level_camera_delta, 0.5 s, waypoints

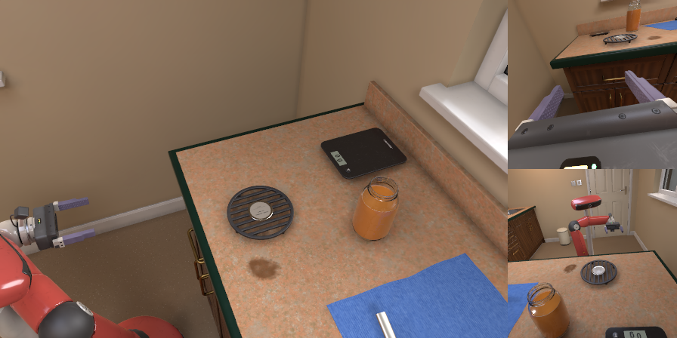R -436 844 634, 91 12 40, 41 -7 -91, 110. Camera 1791, 0 72 69, 100 0 0

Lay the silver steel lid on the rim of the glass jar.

R682477509502505504470
